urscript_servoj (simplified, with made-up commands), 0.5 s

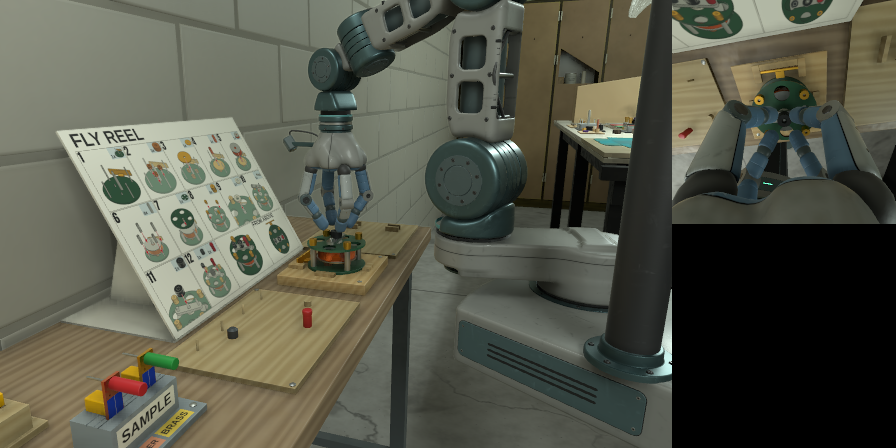R joints -40 30 -8 128 0 60 122, 448 152 99, 0 0 -100, -38 -93 0, 29, tips 0 -24 158, 24 0 157, 0 24 157, -24 0 158. Torso joints 583. Base. Camera -233 713 317, 75 -62 -25, -64 -77 -1
servoj([-0.7023, 0.5303, -0.1397, 2.2276, 0.0029, 1.0545, 2.1286])
rq_move(209)
set_thumb([0.000, -0.024, 0.158])
set_index([0.024, 0.000, 0.157])
set_middle([0.000, 0.024, 0.157])
set_ring([-0.024, 0.000, 0.158])
set_torso([0.583])
set_base([0.000, 0.000, 0.0000])

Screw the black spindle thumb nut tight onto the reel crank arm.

servoj([-0.6447, 0.4376, -0.1456, 2.2615, 0.0059, 1.0254, 1.7387])
rq_move(207)
set_thumb([0.000, -0.024, 0.157])
set_ring([-0.025, 0.000, 0.158])
set_base([0.000, 0.000, -0.0002])
